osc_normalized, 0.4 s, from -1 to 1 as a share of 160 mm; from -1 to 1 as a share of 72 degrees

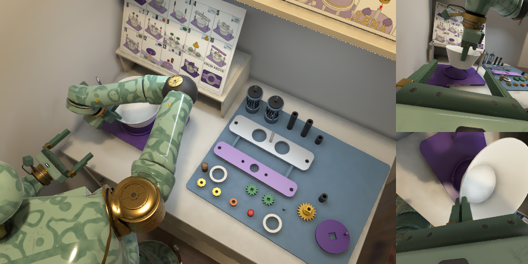R 454 -202 965, 15 -28 -95, 47 -82 32, 3. L 391 -64 979, 48 -88 4, -88 -48 -1, 110. Base. Camera -190 -333 2025, 43 -9 -90, -29 -96 -4

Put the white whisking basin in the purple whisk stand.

[0.034, 0.050, -0.217, 0.000, 0.000, 0.000, 1.00, 0.000, 0.000, 0.000, 0.000, 0.000, 0.000, -1.00, 0.000, 0.000, 0.000]
